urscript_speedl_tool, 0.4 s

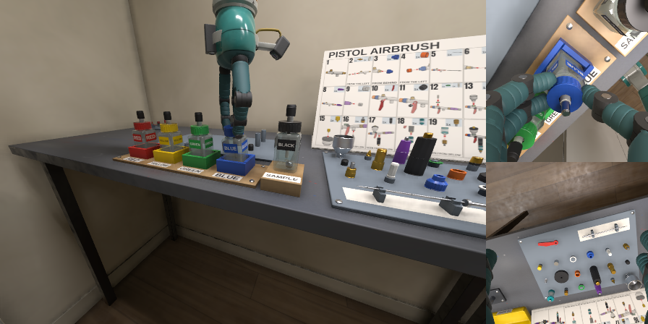R 245 -138 55, 0 100 0, -83 0 56, 126, tips 0 -75 146, 12 74 147, -12 74 147. L -12 37 274, -1 100 0, 24 0 -97, 22, tips 0 20 145, 12 -18 145, -12 -21 146. Base. Head 34 20. Camera 121, 0 35 94, 100 0 0

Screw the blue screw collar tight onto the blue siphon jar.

speedl(in_tool([0.000, 0.000, 0.000, 0.00, 0.00, 0.00]), a=5) # right
rq_move(0) # right
set_thumb([0.000, 0.000, 0.000]) # right
set_index([0.000, 0.000, 0.000]) # right
set_middle([0.000, 0.000, 0.000]) # right
speedl(in_tool([-0.004, -0.002, 0.003, 0.00, 0.01, 2.22]), a=5) # left
rq_move(240) # left
set_thumb([0.000, 0.000, 0.000]) # left
set_index([0.000, 0.000, 0.000]) # left
set_middle([0.000, 0.000, 0.000]) # left
set_base([0.000, 0.000, 0.000])
set_head([0.00, 0.00])
